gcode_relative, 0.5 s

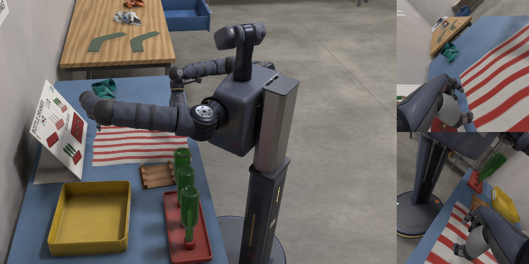R 371 -44 98, 0 -1 -100, -67 74 0, 32, tips 15 14 124, 15 79 125, 6 44 74, -10 40 66, -21 39 60. L 649 208 99, -1 0 -100, -67 74 1, 32, tips 15 -14 124, 15 -79 125, 6 -44 74, -10 -40 66, -21 -39 60. Base. Camera -601 1189 1163, 47 -66 -58, -81 -59 2

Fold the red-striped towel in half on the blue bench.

T1 G91 G1 X-0.6 Y-2.3 Z-69.1 A0.0 B0.0 C0.0 S32.2
T2 G91 G1 X1.1 Y-2.6 Z-69.2 A-0.1 B-0.2 C-0.5 S32.2
